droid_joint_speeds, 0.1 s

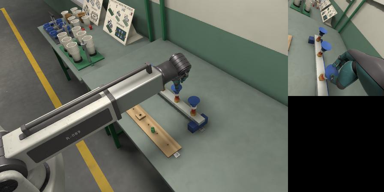R joints -14 91 164 31 -69 -57, 705 262 170, 0 0 -100, 42 91 0, 21, tips 15 31 120, 23 68 123, 6 66 122, -9 31 79, -19 33 71. Torso joints 706. Base. Camera 396 -449 862, 14 71 -69, 94 -32 -13

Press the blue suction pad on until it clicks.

[0.00, 0.00, 0.000, 0.00, 0.00, 0.00, 0.54, -0.009, -0.039, 0.003, 0.000, 0.000, 0.000, 0.003, 0.022, 0.006, 0.000, 0.000, 0.000, 0.000, 0.000, 0.000, 0.000, 0.000, 0.000, 0.00]
